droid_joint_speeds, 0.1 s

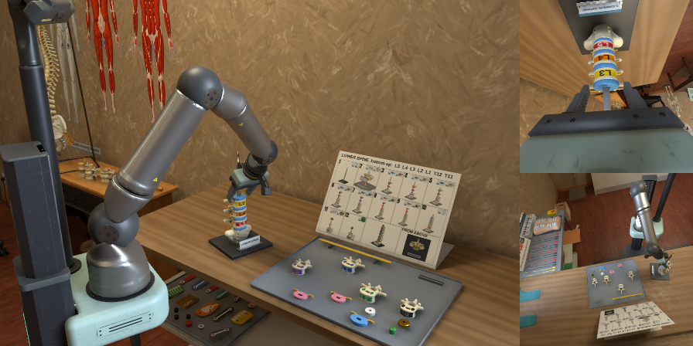R joints 29 30 44 114 26 42 -103, 485 190 184, -5 61 -79, -100 -7 0, 63. Torso joints 476. Base. Camera -198 -1058 754, 49 81 -33, 85 -52 -1

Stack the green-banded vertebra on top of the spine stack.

[0.17, -0.04, -0.01, -0.02, -0.02, 0.16, -0.10, 0.42, 0.000, 0.000, 0.000, 0.00]
